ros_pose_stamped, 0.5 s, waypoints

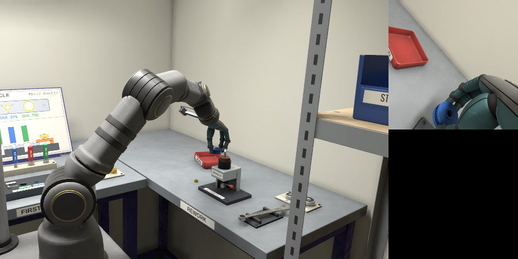R 590 149 126, -1 -1 -100, 100 3 -1, 28, tips 12 17 104, 20 58 105, 5 57 105. Base. Camera -156 -685 466, 60 77 -24, 80 -60 4
pose: {position: {x: 0.5904, y: 0.1491, z: 0.1263}, orientation: {x: -0.698, y: -0.716, z: 0.004, w: 0.000}}
gripper: {position: 0.0276}
thumb: {thumb_x: 0.0123, thumb_y: 0.0172, thumb_z: 0.1041}
index: {index_x: 0.0198, index_y: 0.0579, index_z: 0.1054}
middle: {middle_x: 0.0047, middle_y: 0.0570, middle_z: 0.1051}
base: {forward: 0.0000, left: 0.0000, turn_left: 0.000}

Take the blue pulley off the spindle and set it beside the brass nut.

pose: {position: {x: 0.6154, y: 0.2169, z: 0.0320}, orientation: {x: -0.660, y: -0.751, z: 0.002, w: -0.002}}
gripper: {position: 0.0126}
thumb: {thumb_x: 0.0133, thumb_y: 0.0312, thumb_z: 0.1011}
index: {index_x: 0.0188, index_y: 0.0509, index_z: 0.1039}
middle: {middle_x: 0.0047, middle_y: 0.0501, middle_z: 0.1029}
base: {forward: -0.0001, left: -0.0001, turn_left: 0.000}
